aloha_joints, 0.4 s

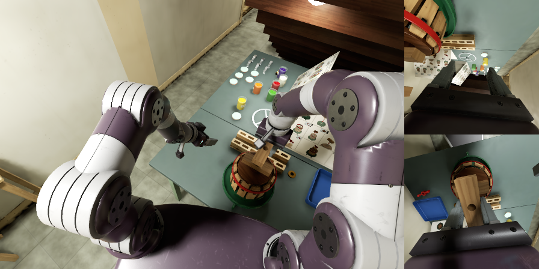R joints -8 9 28 106 0 38 32, 396 -140 373, -1 0 -100, 40 91 -1, 40. L joints -3 1 71 89 -56 -28 25, 466 79 294, 52 -42 -74, 62 79 -1, 74. Torso joints 885. Base. Camera 13 14 969, 56 11 -82, 19 -98 0
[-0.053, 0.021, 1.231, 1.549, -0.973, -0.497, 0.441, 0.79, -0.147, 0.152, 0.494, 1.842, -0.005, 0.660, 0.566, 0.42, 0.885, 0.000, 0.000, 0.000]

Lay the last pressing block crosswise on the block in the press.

[-0.053, 0.020, 1.231, 1.550, -0.973, -0.497, 0.441, 0.79, -0.141, 0.187, 0.520, 1.836, 0.009, 0.614, 0.542, 0.31, 0.885, 0.000, 0.000, 0.000]
